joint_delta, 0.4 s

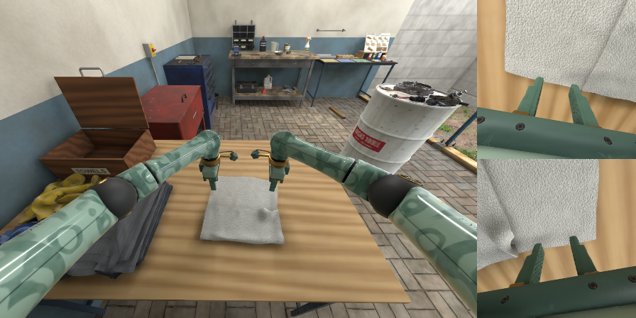R joints 73 21 -75 69 100 -104 -4, 562 -138 878, 1 2 -100, 99 -13 1, 40. L joints 70 11 -67 58 95 -110 -16, 573 99 871, -1 0 -100, -100 5 1, 40. Torso joints 344. Base. Head 0 42. Camera 146 0 1388, 74 0 -67, 0 -100 0

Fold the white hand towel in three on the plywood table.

R500499500498500500499500 L500499500499500500499500 B531499496 E500500
